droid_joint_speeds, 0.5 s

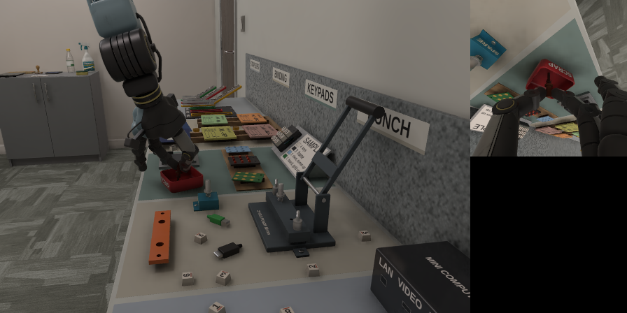R joints -33 37 -31 134 -78 -35 -50, 588 139 60, 26 33 -91, -79 61 -1, 7, tips 0 -16 176, 30 94 176, 0 14 178, -30 94 176. Torso joints 515. Camera 630 -661 351, 11 94 -33, 99 -12 -1

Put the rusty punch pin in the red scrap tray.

[0.00, 0.00, 0.00, 0.00, 0.00, 0.00, 0.00, 0.87, 0.000, -0.016, 0.001, 0.000, 0.021, -0.009, 0.000, 0.016, 0.001, 0.000, 0.020, -0.010, 0.000]
